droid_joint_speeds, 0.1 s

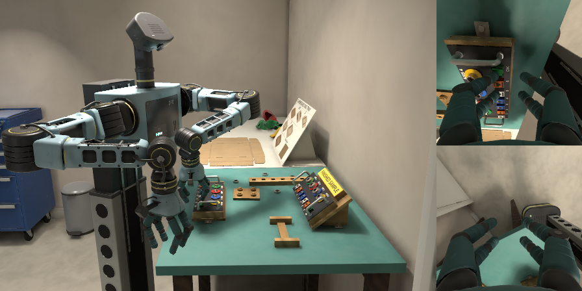R joints 103 93 -108 122 87 -87 -145, 364 -390 111, 0 0 -100, -99 11 0, 38, tips 18 -27 131, 19 27 131, -19 26 131, -19 -26 131. L joints 90 -1 -104 113 -85 89 -42, 231 -21 66, -9 26 -96, -90 -43 -3, 33, tips 19 25 131, 19 -24 132, -19 -24 131, -19 24 131. Torso joints 718. Base. Camera 819 -1060 561, -41 87 -26, 91 42 -3

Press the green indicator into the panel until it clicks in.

[0.00, 0.00, 0.00, 0.02, -0.01, 0.00, 0.02, 0.66, 0.000, 0.000, 0.000, 0.000, 0.000, 0.000, 0.000, 0.000, 0.000, 0.000, 0.000, 0.000, 0.16, 0.73, 0.07, 0.40, 0.05, -0.02, 0.06, 0.75, 0.000, 0.000, 0.000, 0.000, 0.000, 0.000, 0.000, 0.000, 0.000, 0.000, 0.000, 0.000, 0.002, 0.000, 0.000, 0.00]
